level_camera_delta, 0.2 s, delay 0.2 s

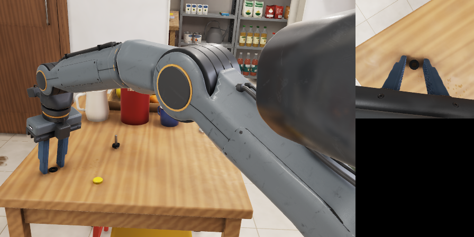R -322 485 801, -19 97 16, 64 0 77, 40. Camera 1250, 2 38 93, 100 -6 0

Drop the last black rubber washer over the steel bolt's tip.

R500501500500500500476
